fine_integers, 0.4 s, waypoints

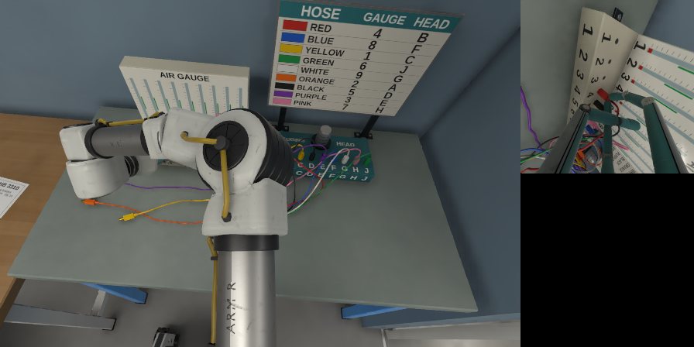R 708 48 74, 78 -26 -57, 54 -18 82, 36, tips 0 53 154, 8 6 200, -7 6 199. Base. Camera 236 -191 692, 54 -1 -84, 7 -100 6
70783,4783,7386,18381,13313,6926,3557,0,5350,15403,765,598,19981,-747,563,19930,0,0,0

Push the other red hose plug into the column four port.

70863,4798,7443,18268,13333,6865,3897,0,5358,15391,1454,1010,19992,-1459,975,19955,6,70,0
